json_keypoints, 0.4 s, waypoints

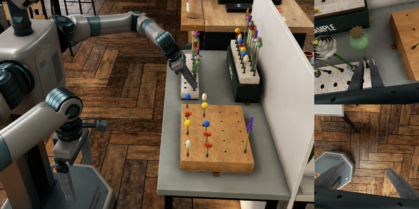R 378 -423 187, 0 0 -100, 0 -100 0, 128. L 656 312 67, 53 7 -85, 9 -100 -3, 17. Base. Camera 715 -1048 926, -14 80 -58, 99 16 -1
{"right": {"points": [378.0, -423.1, 306.9, 378.0, -349.1, 186.9, 377.7, -497.1, 186.8]}, "left": {"points": [592.5, 303.8, 168.9, 657.5, 294.1, 66.8, 654.1, 330.5, 67.8]}, "base": [0.0, 0.0, 0.000]}

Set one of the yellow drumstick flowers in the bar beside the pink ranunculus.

{"right": {"points": [377.7, -422.9, 307.0, 377.8, -348.9, 187.0, 377.5, -496.9, 187.0]}, "left": {"points": [570.4, 299.3, 179.8, 635.6, 289.5, 77.9, 632.2, 326.0, 78.8]}, "base": [0.2, -0.5, 0.000]}
